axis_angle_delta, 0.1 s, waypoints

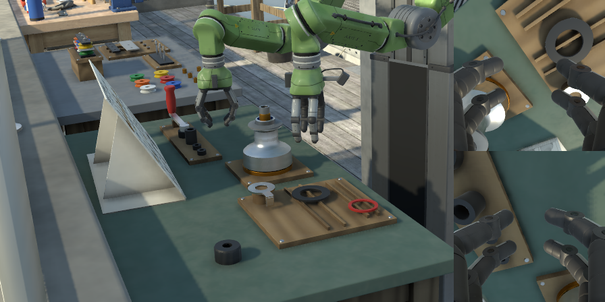R 403 -261 78, 0 0 -100, -80 60 0, 30, tips 18 -23 146, 18 23 146, -18 23 146, -18 -22 146. L 444 140 144, 0 -1 -100, 81 59 -1, 51, tips 19 34 146, 18 -33 147, -18 -33 146, -18 33 146. Base. Camera 1526 1302 686, -56 -76 -34, -79 61 -7

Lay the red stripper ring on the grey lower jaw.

right position: 0.0 0.1 0.0; rotation: -0.48 0.61 0.63 0.4; gripper: 3.0; thumb: 0.1 -0.1 0.0; index: 0.0 0.1 0.0; middle: 0.0 -0.1 0.0; ring: 0.0 0.0 0.0
left position: 1.4 11.6 -6.0; rotation: 0.02 -0.01 1.00 23.3; gripper: 5.3; thumb: 0.0 0.0 0.0; index: 0.0 -0.1 0.0; middle: 0.0 -0.1 0.0; ring: 0.0 0.2 0.0
base: 0.0 0.0 0.0
